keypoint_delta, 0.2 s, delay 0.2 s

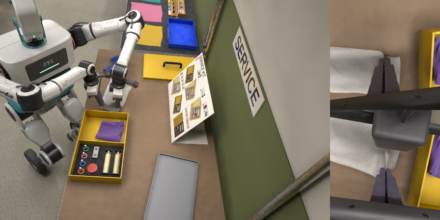R -200 1098 914, 20 98 3, 3 2 -100, 2. L -115 1111 922, -5 100 3, 2 4 -100, 2. Base. Camera 1131, 10 77 63, 99 -13 0

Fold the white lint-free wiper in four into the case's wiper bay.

R503484502495501498495501507 L503480505494500503495500494 B500500500
